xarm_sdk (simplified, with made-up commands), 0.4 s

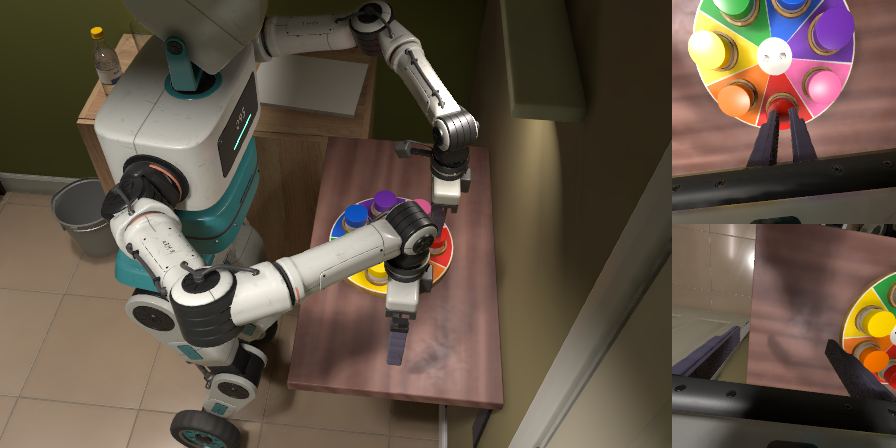R 495 -255 117, -1 0 -100, -11 99 0, 128. L 533 10 77, -2 1 -100, -12 99 1, 16. Base. Camera 527 -854 1094, -14 62 -77, 97 22 0
right.set_servo_cartesian([494.9, -254.9, 116.8, -180.0, -0.3, -173.5])
right.set_gripper_position(850)
left.set_servo_cartesian([532.5, 9.9, 77.1, 179.5, -0.9, -173.1])
left.set_gripper_position(107)
base.move(0.0, 0.0, 0.0)

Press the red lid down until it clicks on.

right.set_servo_cartesian([494.4, -254.5, 117.1, -179.9, -0.4, -173.5])
left.set_servo_cartesian([534.4, 8.5, 54.3, 179.8, -0.3, -173.0])
base.move(-0.1, 0.1, 0.0)
